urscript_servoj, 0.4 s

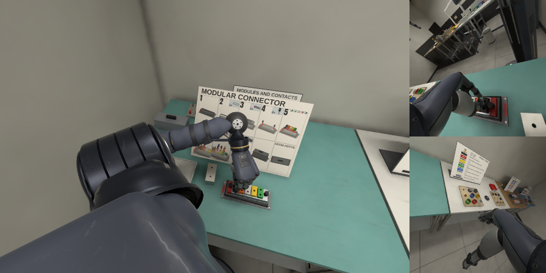R joints 19 123 -17 133 93 -43 42, 408 -364 337, 0 0 -100, 100 0 0, 96, tips 15 -12 123, 21 106 124, 4 106 125, -13 107 122, -28 104 102. L joints 1 44 -7 115 88 -96 -74, 329 239 77, -4 -7 -100, 26 96 -8, 0, tips 15 -37 124, 17 -55 126, 7 -44 66, -10 -42 58, -22 -41 53. Torso joints 737. Base. Head 59 49. Camera 91 67 646, 34 56 -75, 85 -52 0
servoj([0.3368, 2.1522, -0.2893, 2.3126, 1.6222, -0.7430, 0.7262]) # right
rq_move(0) # right
set_thumb([0.015, -0.012, 0.123]) # right
set_index([0.021, 0.106, 0.124]) # right
set_middle([0.004, 0.106, 0.125]) # right
set_ring([-0.013, 0.107, 0.122]) # right
set_little([-0.028, 0.104, 0.102]) # right
servoj([0.0105, 0.7758, -0.1170, 2.0157, 1.5287, -1.6810, -1.2987]) # left
rq_move(255) # left
set_thumb([0.015, -0.037, 0.124]) # left
set_index([0.017, -0.055, 0.126]) # left
set_middle([0.007, -0.044, 0.066]) # left
set_ring([-0.010, -0.042, 0.058]) # left
set_little([-0.022, -0.041, 0.053]) # left
set_torso([0.737])
set_base([0.000, 0.000, 0.0000])
set_head([1.0252, 0.8518])

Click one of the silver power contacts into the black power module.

servoj([0.3326, 2.1518, -0.2849, 2.3117, 1.6215, -0.7439, 0.7280]) # right
servoj([-0.0001, 0.7711, -0.1239, 1.9999, 1.5146, -1.6698, -1.3206]) # left
set_thumb([0.016, -0.042, 0.122]) # left
set_index([0.017, -0.050, 0.124]) # left
set_middle([0.007, -0.044, 0.065]) # left
set_little([-0.021, -0.041, 0.053]) # left
set_base([0.000, 0.000, 0.0002])
